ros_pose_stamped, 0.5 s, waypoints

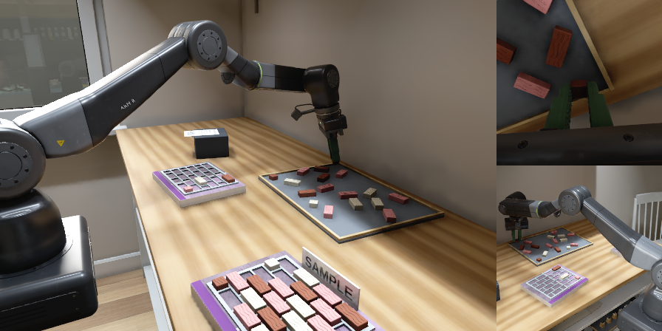R 846 110 46, 19 -9 -98, 43 90 0, 17. Base. Camera 191 -702 370, 40 86 -32, 90 -43 -2
pose: {position: {x: 0.8465, y: 0.1096, z: 0.0460}, orientation: {x: 0.217, y: 0.970, z: -0.021, w: 0.104}}
gripper: {position: 0.0173}
base: {forward: 0.0000, left: 0.0000, turn_left: 0.000}

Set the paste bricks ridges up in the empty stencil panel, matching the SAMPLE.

pose: {position: {x: 0.7657, y: 0.1100, z: 0.0756}, orientation: {x: 0.325, y: 0.941, z: -0.028, w: 0.090}}
gripper: {position: 0.0003}
base: {forward: 0.0000, left: 0.0001, turn_left: 0.000}
